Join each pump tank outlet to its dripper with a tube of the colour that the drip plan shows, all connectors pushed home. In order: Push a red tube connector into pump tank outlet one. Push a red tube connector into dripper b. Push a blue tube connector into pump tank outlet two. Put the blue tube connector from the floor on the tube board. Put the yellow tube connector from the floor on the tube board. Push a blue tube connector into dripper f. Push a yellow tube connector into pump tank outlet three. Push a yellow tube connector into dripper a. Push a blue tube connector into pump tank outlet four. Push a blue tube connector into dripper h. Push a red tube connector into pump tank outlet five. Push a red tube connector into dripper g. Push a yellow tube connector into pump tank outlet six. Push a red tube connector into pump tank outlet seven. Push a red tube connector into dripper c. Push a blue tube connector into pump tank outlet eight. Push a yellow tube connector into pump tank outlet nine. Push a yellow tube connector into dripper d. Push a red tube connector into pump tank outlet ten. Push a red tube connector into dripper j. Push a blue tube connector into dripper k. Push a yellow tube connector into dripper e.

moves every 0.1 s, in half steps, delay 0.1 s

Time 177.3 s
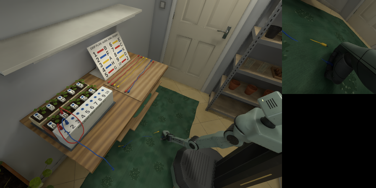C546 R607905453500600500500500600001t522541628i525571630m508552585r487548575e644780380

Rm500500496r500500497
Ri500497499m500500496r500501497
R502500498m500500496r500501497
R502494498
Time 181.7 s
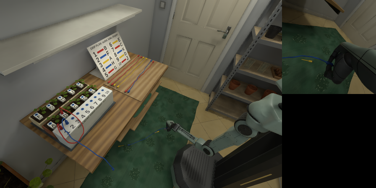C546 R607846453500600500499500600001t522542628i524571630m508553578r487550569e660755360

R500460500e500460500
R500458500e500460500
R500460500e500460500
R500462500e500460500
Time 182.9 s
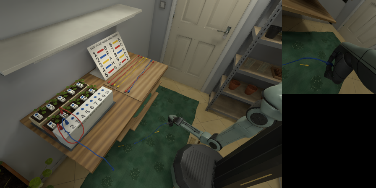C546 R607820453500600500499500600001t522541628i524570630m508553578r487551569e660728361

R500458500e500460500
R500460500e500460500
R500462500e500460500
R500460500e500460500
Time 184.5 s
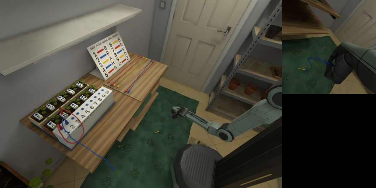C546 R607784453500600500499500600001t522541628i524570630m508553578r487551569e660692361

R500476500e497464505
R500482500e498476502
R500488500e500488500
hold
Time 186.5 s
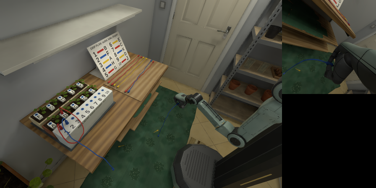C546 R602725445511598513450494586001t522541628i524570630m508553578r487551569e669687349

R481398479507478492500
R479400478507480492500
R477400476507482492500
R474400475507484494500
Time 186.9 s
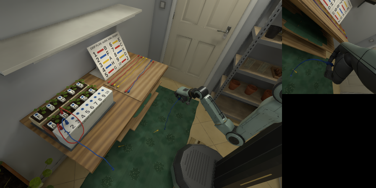C546 R598702440514597521437492577001t522541629i524570630m508553578r487551569e666687353

R472402473507486496500
R470402474507488496500
R468404472507490496500
R463404471507492496500
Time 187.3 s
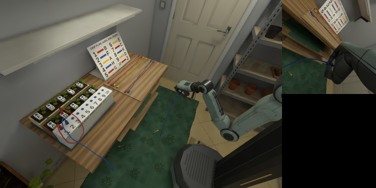C546 R592681435514595529430489570001t522541629i524570630m508553578r487551569e657686360

R461404469509494496500
R460406468510496498500
R460408468508496500500
R460408468510496500500
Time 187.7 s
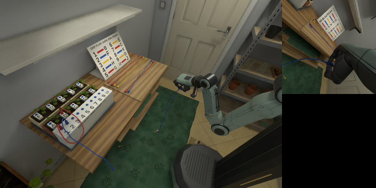C546 R583660428514592537427484566001t522541629i524570630m508553578r487551569e640683367

R460408468514496499500
R460408468516498501500
R460408468519498502500
R462408467519496502500
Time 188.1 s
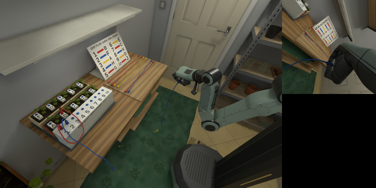C546 R574639421512586549425475562001t522541629i524570630m508553578r487551569e621675368

R462410467518498500500
R460410468516498501500
R460410468514498499500
R460410468512498498500
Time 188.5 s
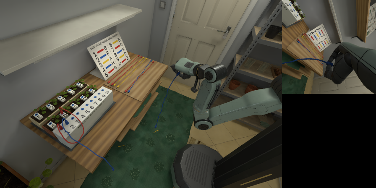C546 R565618415511579560424468557001t522541629i524570630m508553578r487551569e603664363

R461410469512498498500
R463408469510498498500
R463410469508498498500
R466414473506496499500
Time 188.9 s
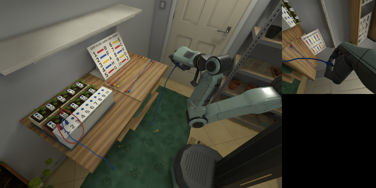C546 R557598408512575565423465553001t522541629i524570630m508553578r487551569e586648356

R470418474506496499500
R474420475
R479424476504498499500
R483428477
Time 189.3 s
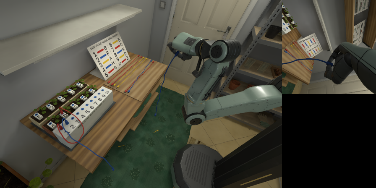C546 R551580402512572568421465551001t522541629i524570630m508553578r487551569e576632350

R485432479
R488434482502500502500
R488438482
R490440482504500501500
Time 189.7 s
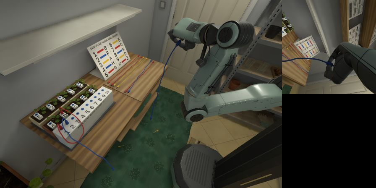C546 R548565398511572569421464550001t522541629i524570630m508553578r487551569e570618345

R490442482507500503500
R493462487
R499486496
R500498502502500500500
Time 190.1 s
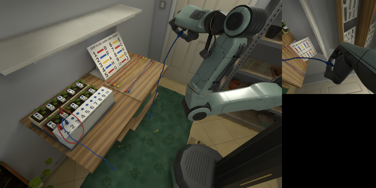C546 R546556395511570571422462549001t522541629i524570630m508553578r487551569e568611342

hold
hold
hold
hold
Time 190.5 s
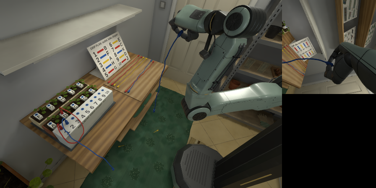C546 R546556395511569571422462549001t522541629i524570630m508553578r487551569e568611342

hold
hold
hold
hold
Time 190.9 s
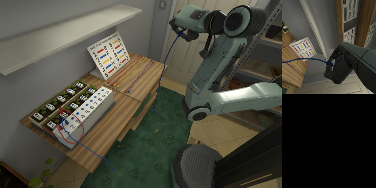C546 R546557395511569571422462549001t522541629i524570630m508553578r487551569e568611342

hold
hold
hold
hold
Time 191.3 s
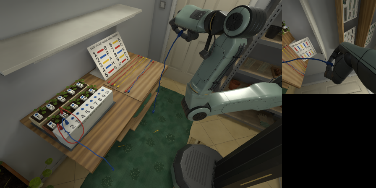C546 R546557395511569571422462549001t522541629i524570630m508553578r487551569e568611342

hold
hold
hold
hold
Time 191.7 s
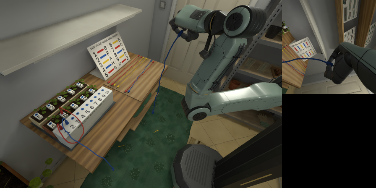C546 R546557395511569571422462549001t522541629i524570630m508553578r487551569e568611342

hold
hold
hold
hold
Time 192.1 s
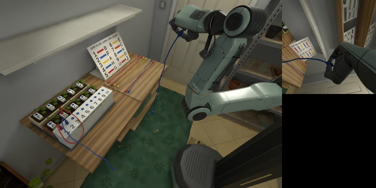C546 R546557395511569571422462549001t522541629i524570630m508553578r487551569e568611342

hold
hold
hold
hold
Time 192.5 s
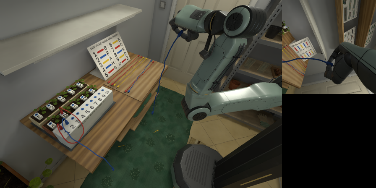C546 R546557395511569571422462549001t522541629i524570630m508553578r487551569e568611342

hold
hold
B502500500
B509500500
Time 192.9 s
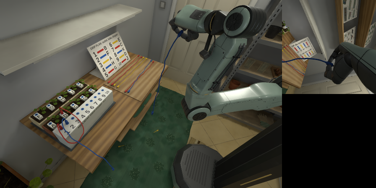C546 R546556395511569571422462549001t522541629i524570630m508553578r487551569e568611342

B521500500
B534500500
B543500500
B549500500
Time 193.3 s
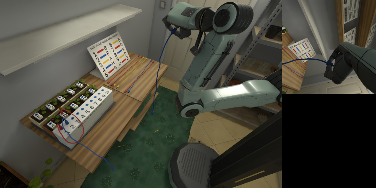C546 R534556402511569572422461549001t522541629i524570630m508553578r487551569e556611348

B553500500
B554500500
B551500500
B545500500
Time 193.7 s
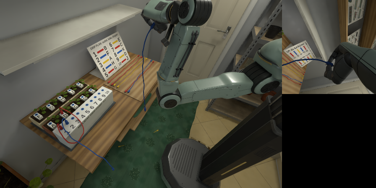C546 R513557413511569571422462549001t522541629i524570630m508553578r487551569e535611359

B536500500
B526500500
B514500500
hold
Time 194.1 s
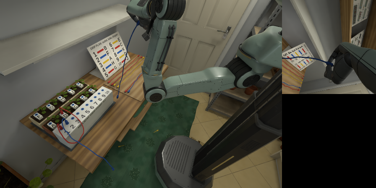C546 R502557419511569571422462549001t522541629i524570630m508553578r487551569e525611365

hold
hold
hold
hold
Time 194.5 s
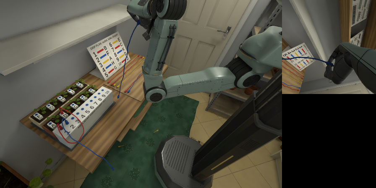C546 R503556418511569571422462549001t522541629i524570630m508553578r487551569e525611365

hold
hold
hold
hold
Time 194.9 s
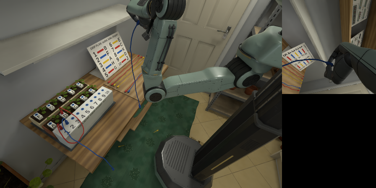C546 R503556418511569571422462549001t522541629i524570630m508553578r487551569e525611365

hold
hold
hold
R494512511
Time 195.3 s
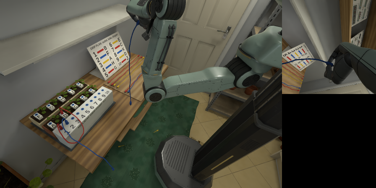C546 R503557418511569571422462549001t522541629i524570630m508553578r487551569e525611365

R487526525
R482532532
R482530532
R489530533
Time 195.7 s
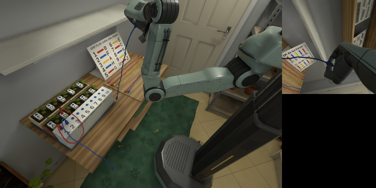C546 R499563425511569571422462549001t522541629i524570630m508553578r487551569e526617371

R496534538
R506536546498498500500
R516538554496498501500
R522538557494498501500
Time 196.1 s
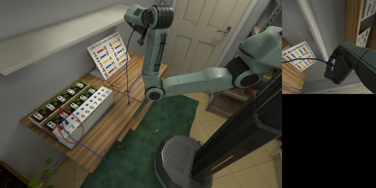C546 R500571435511570571422462549001t522541629i524570630m508553578r487551569e529624381

R524536556
R524538554496500499500
R524538554496500499500
R524540556496500501500
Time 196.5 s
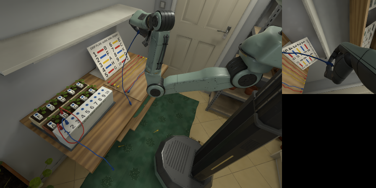C546 R506579447510572568421464550001t522541629i524570630m508553578r487551569e534631394

R525544558496500501500
R526546556496500499500
R526548556494500499500
R526550556494500499500
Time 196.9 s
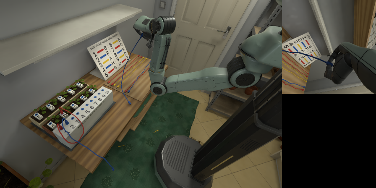C546 R511590459510575566421466551001t522541629i524570630m508553578r487551569e542640405

R526554556492502500500
R526556556491504498500
R524556556491506494500
R524556554488506492500
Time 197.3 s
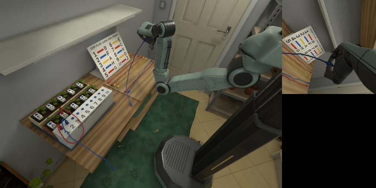C546 R517603472514579560422472556001t522541629i524570630m508553578r487551569e552647414

R524556554486504493500
R526556554485496499500
R526554554483488506500
R528552553482484510500
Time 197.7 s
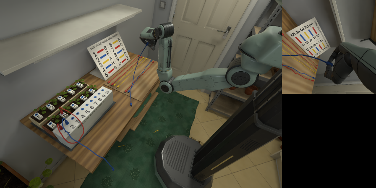C546 R523616484514585551420480556001t522541629i524570630m508553578r487551569e563652423

R530552553482484512500
R530554553483488508500
R526556556486494503500
R526558556488496501500
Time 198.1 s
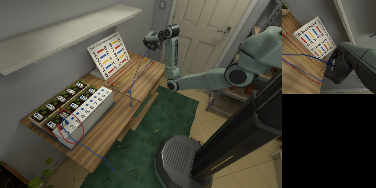C546 R529628495506591541416482552001t522541629i524570630m508553578r487551569e577657431

R526558556488496501500
R526558556488496501500
R526556556488498501500
R526556556488498502500
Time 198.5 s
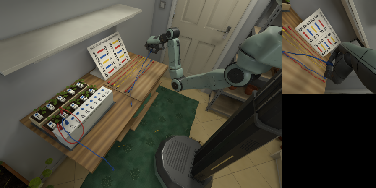C546 R535641507505595531415488551001t522541629i524570630m508553578r487551569e586659435

R526558556488496502500
R528558555488496501500
R528558555490496500500
R526556556490496500500
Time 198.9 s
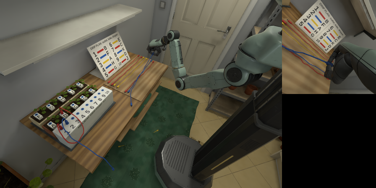C546 R541655520504597522414492550001t522541629i524570630m508553578r487551569e593659439

R524556554490498500500
R523554550492498500500
R524554548492498500500
R522552544494498501500
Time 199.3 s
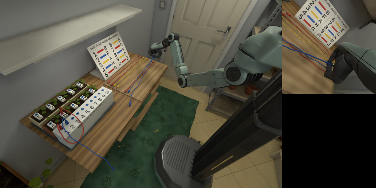C546 R546667531504599514413497549001t522541629i524570630m508553578r487551569e598656444

R519548541496498501500
R518546537
R518546535498500500500
R518548535498500500500
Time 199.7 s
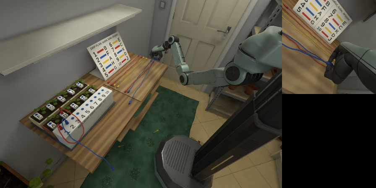C546 R550678539503599510412498548001t522541629i524570630m508553578r487551569e601654447

R518546535498500500500
R518546535
R518546535498498500500
R518546535
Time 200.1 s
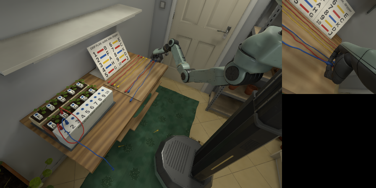C546 R554689547503600508412499547001t522541629i524570630m508553578r487551569e603650452

R518546535500500500500
R516544536498500500500
R515540534
R514532526
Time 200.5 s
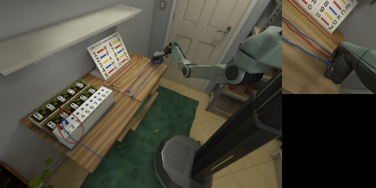C546 R558699555503600506412500547001t522541629i524569630m508553578r487551569e604642458

R512524518
R506510511
R503504503
hold
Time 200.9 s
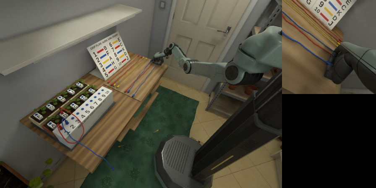C546 R560702557503600506412500547001t522541629i524569630m508553578r487551569e605638460

hold
R500500500500500498500t501503499
Rt500502500i500498500
Rt499500500i500500501
